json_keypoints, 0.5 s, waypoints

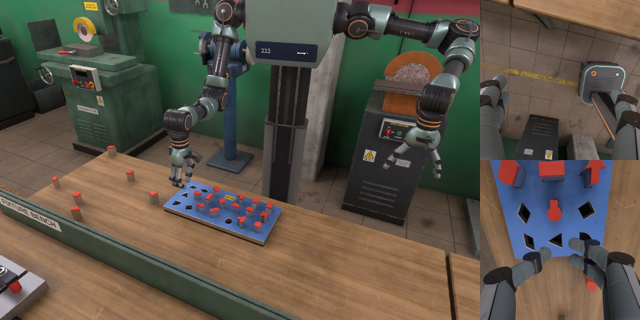R 512 -268 88, 1 0 -100, 99 -17 1, 22, tips 0 -20 145, 12 19 146, -12 19 146. L 369 466 190, 0 0 -100, 0 -100 0, 126, tips 0 75 145, 12 -74 147, -12 -74 147. Base. Camera 1302 161 730, -82 -23 -53, -28 96 0
{"right": {"points": [511.2, -267.2, 208.4, 491.6, -264.0, 88.2, 532.8, -271.1, 88.6], "thumb": [0.0, -20.0, 145.1], "index": [11.5, 18.7, 146.2], "middle": [-11.5, 19.0, 146.3]}, "left": {"points": [368.9, 466.3, 309.8, 368.6, 393.1, 190.0, 368.7, 539.2, 189.7], "thumb": [0.0, 75.1, 145.4], "index": [11.5, -74.1, 146.5], "middle": [-11.5, -74.1, 146.5]}, "base": [0.0, 0.0, 0.000]}

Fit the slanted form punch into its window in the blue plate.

{"right": {"points": [433.3, -443.4, 208.7, 412.8, -442.1, 88.6, 454.7, -444.5, 88.8], "thumb": [0.0, -20.1, 145.1], "index": [11.5, 18.8, 146.1], "middle": [-11.5, 19.1, 146.3]}, "left": {"points": [369.4, 465.9, 310.0, 369.1, 392.6, 190.2, 369.2, 538.7, 189.9]}}
